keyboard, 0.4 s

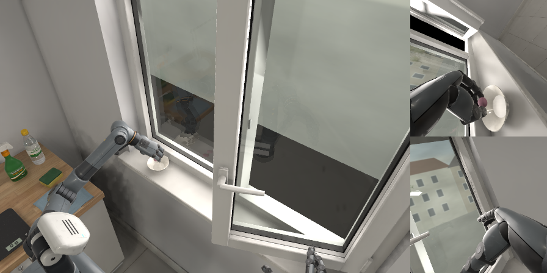R 201 736 353, 1 34 94, 92 -37 13, 96, tips 17 -13 122, 29 106 123, 6 107 125, -18 107 121. L -227 1054 1006, 27 90 36, -88 7 47, 11, tips 17 -28 123, 25 -62 125, 6 -50 124, -13 -50 121. Camera 1127, 0 68 74, 100 0 0

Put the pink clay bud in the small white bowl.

L> d1 f2 x11
